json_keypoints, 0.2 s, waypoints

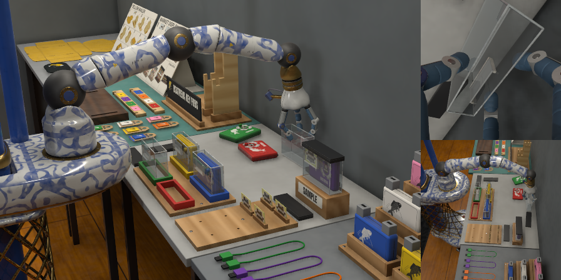R 743 -67 92, 17 1 -99, 99 2 17, 53, tips 0 -35 147, 30 18 147, -30 18 147. Base. Camera -210 -1692 780, 35 87 -35, 92 -39 -4
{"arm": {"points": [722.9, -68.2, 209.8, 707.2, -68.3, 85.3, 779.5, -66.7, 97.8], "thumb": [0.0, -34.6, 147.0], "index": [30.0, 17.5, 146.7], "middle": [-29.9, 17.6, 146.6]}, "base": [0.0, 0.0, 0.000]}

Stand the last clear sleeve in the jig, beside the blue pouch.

{"arm": {"points": [721.9, -68.9, 210.5, 712.2, -68.8, 87.1, 772.4, -67.5, 97.5], "thumb": [0.0, -27.7, 145.0], "index": [23.0, 13.5, 144.7], "middle": [-22.9, 13.6, 144.6]}, "base": [0.0, -0.1, 0.000]}
